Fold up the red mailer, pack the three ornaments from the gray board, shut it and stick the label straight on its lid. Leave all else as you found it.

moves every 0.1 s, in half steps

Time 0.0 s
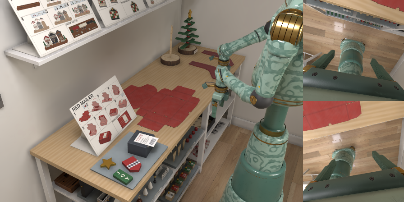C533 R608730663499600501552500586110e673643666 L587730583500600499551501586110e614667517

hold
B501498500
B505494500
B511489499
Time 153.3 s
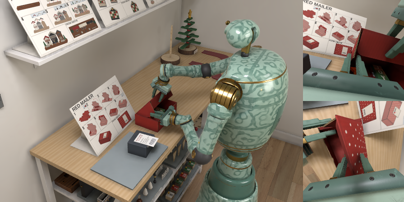C533 R507745638475596515419471551040e583709662 L499753613414509551551498586016e558744514

R503504499504500506500 L527498484
R508510496509500512500 L535496479
R513518494512502519500 L527488467e512496466
R515524493513502522500 L505474446e498488448
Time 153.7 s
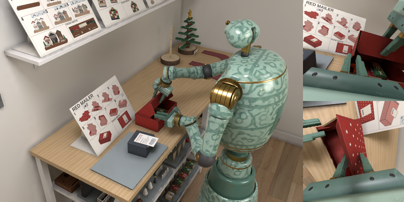C533 R508746638467592521422461549040e586712663 L505752608414509551551498586016e562744509

R513526492515500523500 L491472443492500499500e490486445
R513528492515500523500 L492482457478500496500e488488462
R511530493513500522500 L496492469466502494503e487490476
R510528495513500524500 L499494472463502495500e485490482
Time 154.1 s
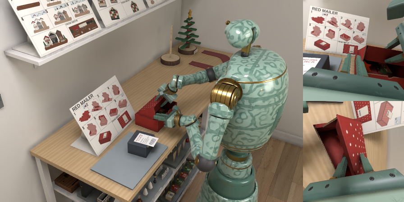C533 R511751636452582531431443544040e592717664 L504748598415518550552509585019e559741499

R510528495515500523500 L500496470463504495500
R508528495513500522500 L498496471463506495500
R506522496 L499496474467506497500
R508514496497500497500 L499498478475504499500
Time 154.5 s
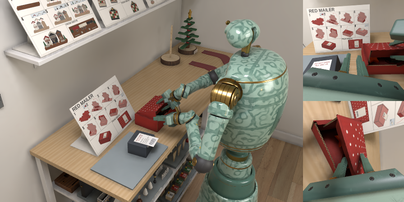C533 R512756635440571537440430538040e597721665 L504747592418533546556529578019e556739496

R508508496491500484500 L500498483481504499500
R506506496488500481500 L499498485482504498500
R508504495485500477511 L499500480477506498503
R512504491481500470500 L499500474472510501500
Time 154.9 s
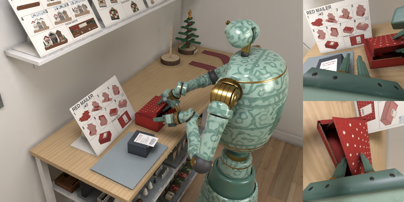C533 R514757635450581531432441543052e596721664 L504747588420541544559540570022e553738493

R512502491480500467509 L499502468468512501500
R515504488480500467500 L500502466466512500500
R517506489482500468511 L501502473472510501500
R517510489482500472500 L500500487487506502500
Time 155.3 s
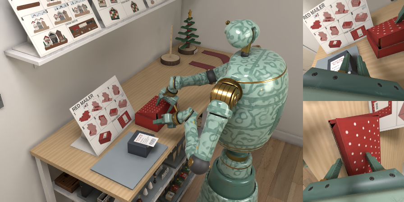C533 R517758633471594519421465550073e592719662 L504748582423550540564555553022e550734489

R513512492485500476505
R511518493486500480500 L500500500
R508520496489500483500
R505518498493500489500
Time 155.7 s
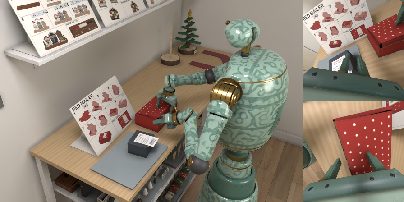C533 R519761631485598509417482553079e590718660 L504748581423550540564556552022e549734489

R503518499496500492500
R503524499
R502522501
R500512500
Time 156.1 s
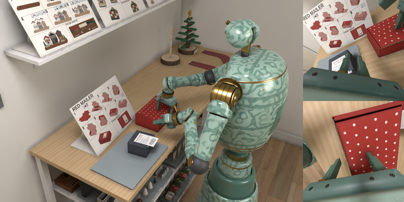C533 R519765631488599508416486553078e590719659 L504748581423550540564556552022e549734489

R501492503500500500497
R501466504498500499500
R497448520495500502483
R494456547490500509500
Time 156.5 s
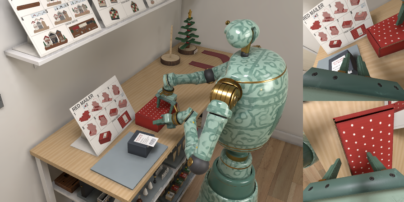C533 R519759633487599506416486553078e590717662 L504748581423550540564556552022e549734489

R491468571484502514462
R488478585481502517500
R486482591479500518469
R487482593479500518500
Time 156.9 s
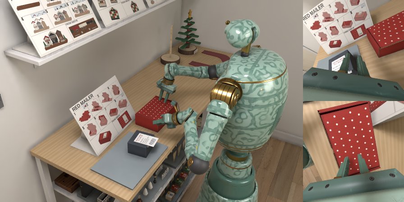C533 R516754650475597493419483555021e598716672 L504748581423550540564556552022e549734488

R488482591481502517479
R489482588481502517500
R490486569486502514500
R495492538492500510500
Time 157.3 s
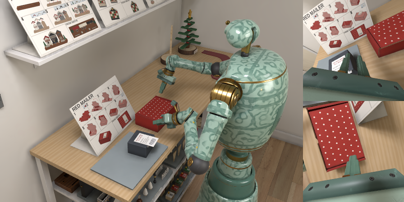C533 R514750668464592481421481559000e605714678 L504748581423550540564556552022e549734488

R498496512
R501498503
hold
hold
hold
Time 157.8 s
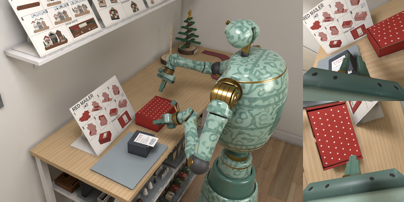C533 R514750670463591480421480559000e605714679 L504748581423550540564556552022e549734488

R501496498 L500494500
R501482498e501476504 L500482500e535502509
R500464500e504452508 L500464500e565496515
R502448501e504438508 L503452499e572486520
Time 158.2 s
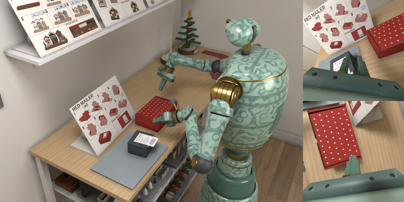C533 R514746670462591480421480559000e606709680 L503744581423550540564556552022e556734490

R503446499e502438505 L503448497e562482523
R501454498e502444501 L501454498e551476518
R500456500e503448499 L500456500e544472518
R500460500e503450499 L500458500e540470519
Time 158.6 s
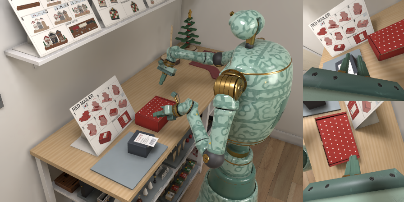C533 R514735670463591480421480559000e606697680 L504734581423550540564556552022e567729494

R500460500e501450498 L502460501e540470519
R500464500e501454496 L502464501e544470520
R500472500e502456494 L500472500e546468521
Re501474496 L501486498e542480519
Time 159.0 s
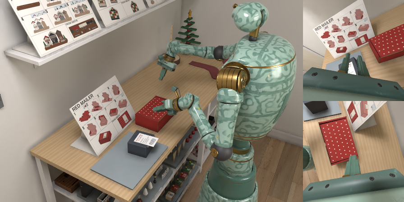C533 R514728670463591480421480559000e606687679 L504726581423550540564556552022e577722499

Le525496513
L500500500
hold
hold
